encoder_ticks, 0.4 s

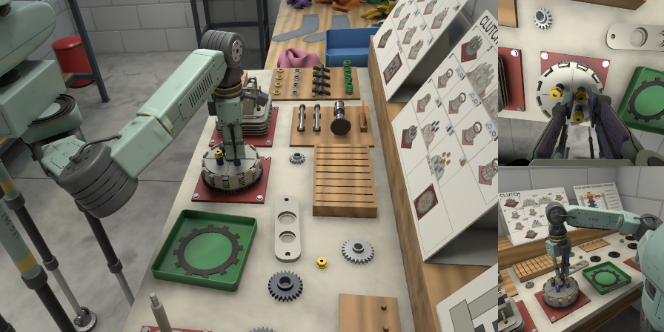R joints 50 106 -69 114 -66 101 62, 621 78 116, 0 0 -100, 14 -99 0, 23. Torso joints 595. Base. Camera 832 -716 691, -18 77 -61, 98 16 -9
2615,3258,1264,3350,1298,3202,2755,23,595,0,0,2048

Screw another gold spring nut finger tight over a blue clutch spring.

2613,3252,1267,3349,1295,3207,2137,23,594,0,0,2048
